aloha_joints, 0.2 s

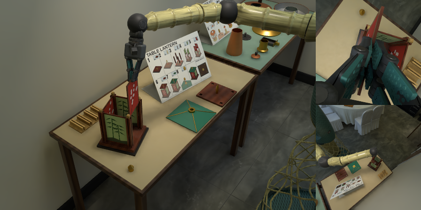R joints 89 25 98 66 101 78 -39, 961 -37 383, 7 39 -92, 98 -19 0, 3. Torso joints 736. Base. Camera 697 1172 1222, 10 -77 -63, -99 -12 -1
[1.561, 0.436, 1.702, 1.144, 1.770, 1.365, -0.685, 0.03, 0.736, 0.000, 0.000, 0.000]

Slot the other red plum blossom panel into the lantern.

[1.537, 0.438, 1.692, 1.146, 1.761, 1.338, -0.693, 0.00, 0.736, 0.000, 0.000, 0.000]
